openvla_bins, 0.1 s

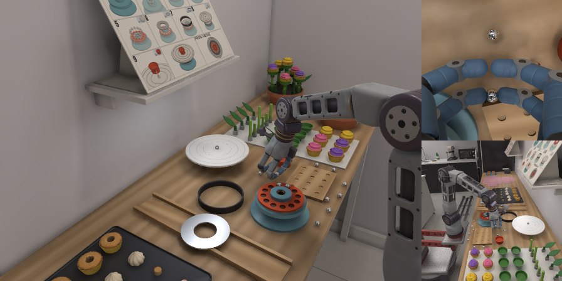R 202 108 1103, -14 79 60, 72 -34 61, 2, tips 19 -11 129, 18 7 128, -18 14 130, -18 -14 130. Camera 652, -2 -88 -47

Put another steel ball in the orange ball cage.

122 130 111 123 124 118 1 128 128 128 128 128 128 128 128 128 128 128 128
